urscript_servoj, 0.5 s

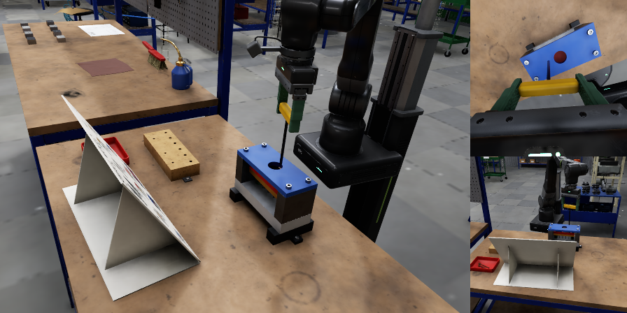R joints -43 27 65 0 87 55, 480 299 292, 0 0 -100, -21 -98 0, 84. Torso joints 457. Base. Camera 881 934 624, -35 -78 -51, -93 37 6
servoj([-0.7432, 0.4749, 1.1419, 0.0037, 1.5221, 0.9535])
rq_move(60)
set_torso([0.457])
set_base([0.000, 0.000, 0.0000])

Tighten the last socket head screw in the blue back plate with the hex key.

servoj([-0.6621, 0.3826, 1.2689, 0.0002, 1.4935, -0.2266])
rq_move(93)
set_base([0.000, 0.000, 0.0001])
